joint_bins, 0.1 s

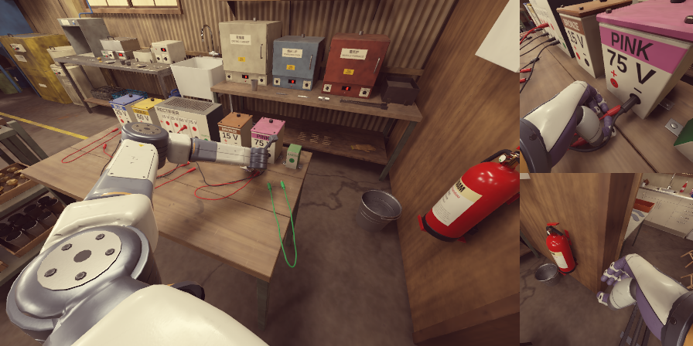R joints 113 66 -89 126 -115 95 -58, 525 -289 302, 42 28 -86, 55 -84 0, 22, tips 15 29 124, 21 65 126, 4 65 125, -12 66 122, -28 68 109. L joints 80 61 -104 91 -146 68 -34, 630 470 -1, 50 -5 -86, -10 -99 0, 4, tips 18 -30 106, 19 -52 108, 6 -44 74, -10 -40 66, -22 -39 60. Torso joints 665. Base. Head 39 41. Camera 116 53 544, 59 47 -66, 62 -78 0

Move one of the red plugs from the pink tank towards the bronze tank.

128 128 128 128 128 128 128 57 128 128 128 128 128 128 128 128 128 128 128 128 128 128 128 129 132 128 128 129 125 125 0 129 123 126 129 132 125 128 128 128 128 128 128 128 128 128 128 128 128 128 128 128
